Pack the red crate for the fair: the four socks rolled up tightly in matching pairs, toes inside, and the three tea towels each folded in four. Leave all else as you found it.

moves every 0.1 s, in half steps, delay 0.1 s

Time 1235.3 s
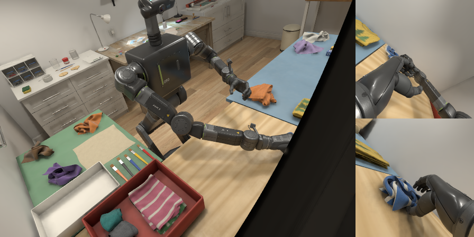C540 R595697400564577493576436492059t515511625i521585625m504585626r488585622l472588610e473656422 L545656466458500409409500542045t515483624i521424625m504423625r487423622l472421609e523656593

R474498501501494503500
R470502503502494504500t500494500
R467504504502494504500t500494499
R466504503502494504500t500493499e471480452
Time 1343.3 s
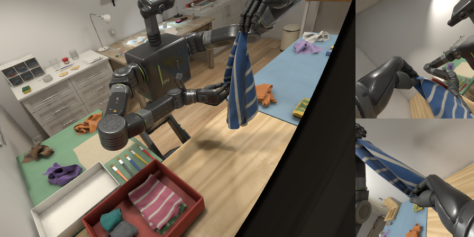C540 R526621434582500558558500418000t514539626i522551626m504551626r487547622l473549609e419613373 L538562423439576480573564524000t512459625i519449626m504450627r488453622l473451609e563589489

hold
hold
hold
hold
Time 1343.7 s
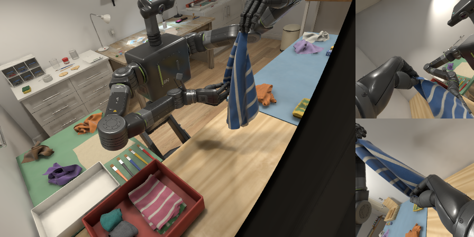C540 R526621434582500558558500418000t514540625i521550626m504550626r487547622l473549609e419613373 L538562423439576480573564524000t512459625i519449626m504450627r488453622l473451609e563589489

hold
hold
hold
hold
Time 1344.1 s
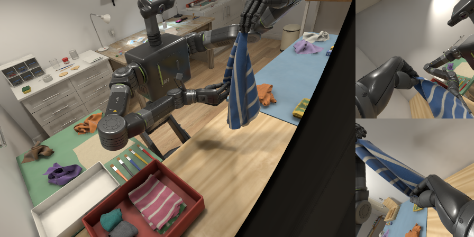C540 R526621434582500558558500418000t514540625i521551626m504550626r487547622l473549609e419613373 L538562423439576480573564524000t512459625i519449626m504450627r488453622l473451609e563589489

hold
hold
R495494492499496502500 L503502507501494498500
R489490479496492502500 L507506511501488498500
R483486466495490504500 L510512518501482498500
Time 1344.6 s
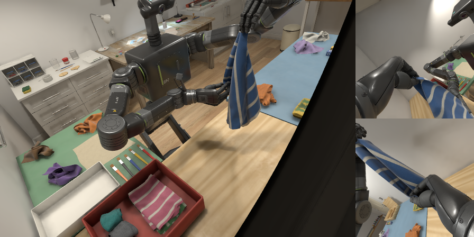C540 R526621433581500558558500419000t514540625i521550626m504550626r487547622l473549609e417613373 L539562423439577479573564525000t512459625i519449626m504450627r488453622l473451609e564589490

R480482460494488506500 L511516521502478497500
R478480454493486508500e429462506 L513518524502474497500
R477480453493484508500e433458511 L514520523502470497500
R477480456493482508500e441460513 L514518523502470497500
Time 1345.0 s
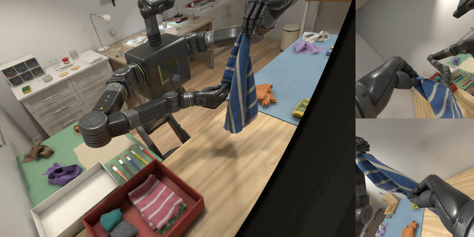C540 R522618425576506565565500424000t514540625i521551626m504550626r487547622l473549609e404606374 L542566426445578471569562537000t512459625i519449626m504450627r488453622l473451609e570595500

R480478463493482508500e457468514 L511514521502472497500
R485482470491484507500e466474510 L510516518502472497500
R488484477487484502500e481486508 L510514515502476497500
R492484481482484499500 L510512515501482498500
